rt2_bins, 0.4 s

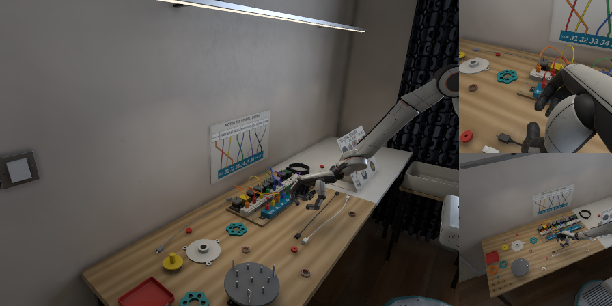R 652 270 98, 3 53 -85, 100 1 4, 12, tips 24 43 154, 25 91 157, 9 62 105, -14 57 94, -30 56 85. Base. Camera 284 1260 717, 57 -75 -35, -80 -61 1

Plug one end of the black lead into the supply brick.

0 111 151 99 130 156 123 232 128 128 128 128 128 128 128 128 128 128 128 128 128 128 128 128 128 128
